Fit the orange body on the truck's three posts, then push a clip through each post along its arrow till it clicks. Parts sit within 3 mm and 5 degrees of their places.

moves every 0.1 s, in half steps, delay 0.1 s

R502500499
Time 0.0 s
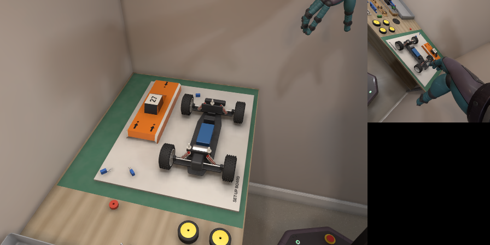C544 R601594439500600500400500492096t515488623i521606624m504606625r487607622l472604602e614499370

B505500500
B517499500
B534499500
B548498500
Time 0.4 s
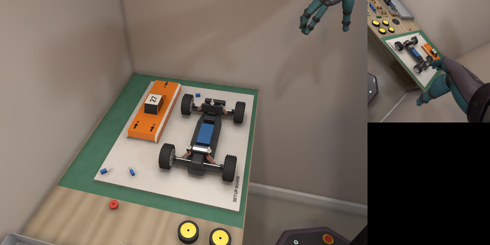C544 R596594439499600500400499492096t515488623i521606624m504606625r487607622l472604602e607499370

R487500497 B555498500
B554498500
B546498500
B533499500
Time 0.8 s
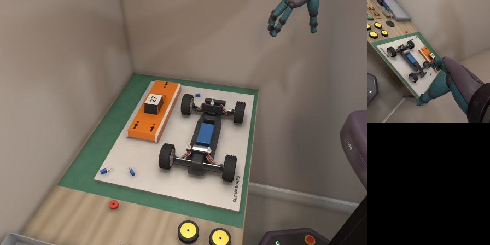C544 R574594438500600500400500492096t515488623i521606624m504606625r487607622l472604602e590499369

B515499500
hold
hold
hold
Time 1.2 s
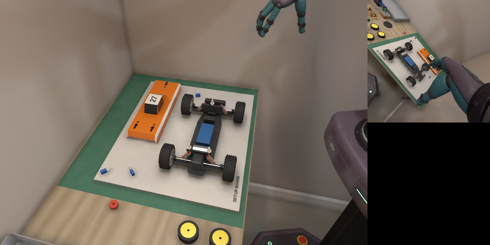C544 R569594437500600500400500492096t515488623i521606624m504606625r487607622l472604602e581499369

hold
hold
hold
hold
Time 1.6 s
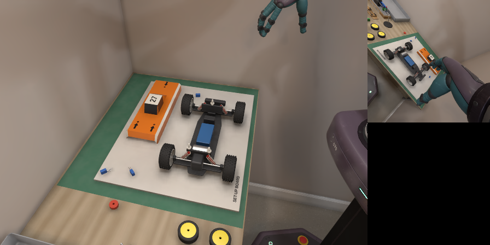C544 R568594437500600500400500492096t515488623i521606624m504606625r487607622l472604602e581499369

hold
hold
Ri501500500r500495501
Rm501500500r500472499l501485506
Ri502500500m502500500r501440477l505454502
